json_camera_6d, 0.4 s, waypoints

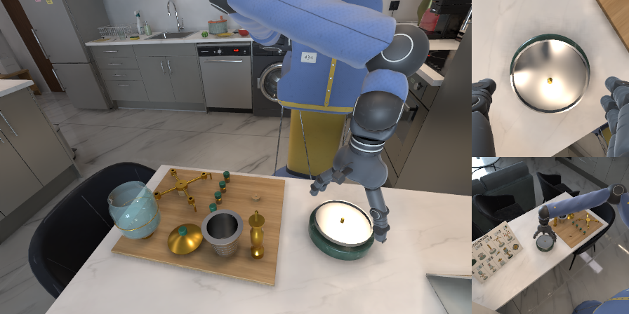R 273 126 577, 6 81 59, -52 -48 71, 152, tips 0 -91 177, 15 89 178, -15 89 178. Base. Camera 1343, -7 -80 -59
{"arm": {"position": [0.273, 0.126, 0.577], "rotation": [-0.853, 0.350, -0.387, -0.518, -0.477, 0.710], "gripper": 0.152, "thumb": [0.000, -0.091, 0.177], "index": [0.015, 0.089, 0.178], "middle": [-0.015, 0.089, 0.178]}, "base": [0.000, 0.000, 0.000]}

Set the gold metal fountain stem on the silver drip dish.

{"arm": {"position": [0.259, 0.124, 0.570], "rotation": [-0.887, 0.317, -0.336, -0.457, -0.502, 0.734], "gripper": 0.140, "thumb": [0.000, -0.081, 0.177], "index": [0.015, 0.079, 0.178], "middle": [-0.015, 0.079, 0.178]}, "base": [0.000, 0.000, 0.000]}
